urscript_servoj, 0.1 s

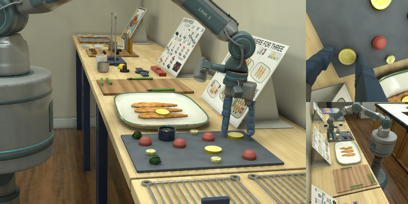R joints 24 63 65 2 56 -78, 655 -273 32, -7 6 -100, -80 60 9, 58. Torso joints 261. Base. Camera 62 -1434 430, 29 93 -25, 96 -29 3
servoj([0.4205, 1.1054, 1.1351, 0.0289, 0.9819, -1.3620])
rq_move(91)
set_torso([0.261])
set_base([0.000, 0.000, 0.0000])

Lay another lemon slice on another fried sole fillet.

servoj([0.4205, 1.1215, 1.1300, 0.0295, 0.9687, -1.3626])
